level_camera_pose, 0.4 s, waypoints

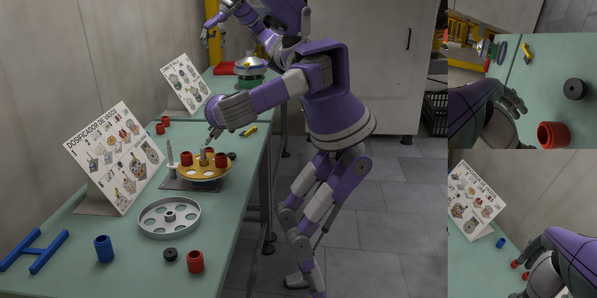R -62 289 1647, 0 100 0, -99 0 -12, 46, tips 15 16 124, 23 77 126, 7 77 125, -10 41 66. L -99 616 1390, -51 83 23, -41 0 -91, 51, tips 15 -13 124, 24 -80 125, 7 -79 125, -10 -40 66. Base. Camera 713, -3 43 90, 100 8 0
R485572662500600500401500488046t500500500i500500500m500500500r500500500 L475654597449583523459500409051t500500500i500500500m500500500r500500500 B500500500

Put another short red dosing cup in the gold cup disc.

L472669599449583522459499409056t500502500i500497500m500496500
